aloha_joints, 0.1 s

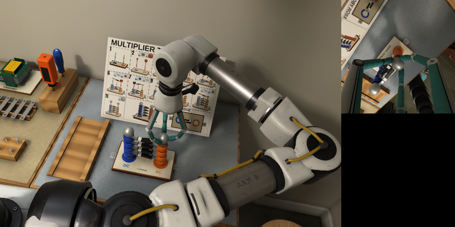R joints 107 66 -88 119 -80 98 47, 417 -240 156, 0 1 -100, -99 -11 0, 26, tips 0 -19 198, 18 2 198, -11 17 199. Torso joints 272. Base. Camera -137 -253 870, 68 0 -74, 10 -99 9
[1.866, 1.148, -1.536, 2.077, -1.404, 1.711, 0.829, 0.15, 0.000, -0.019, 0.198, 0.018, 0.002, 0.198, -0.011, 0.017, 0.199, 0.272, 0.000, 0.000, 0.000]

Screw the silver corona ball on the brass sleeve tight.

[1.866, 1.145, -1.538, 2.078, -1.401, 1.711, 0.853, 0.06, 0.001, -0.005, 0.194, -0.007, 0.001, 0.190, 0.004, -0.007, 0.190, 0.272, 0.000, 0.000, 0.000]
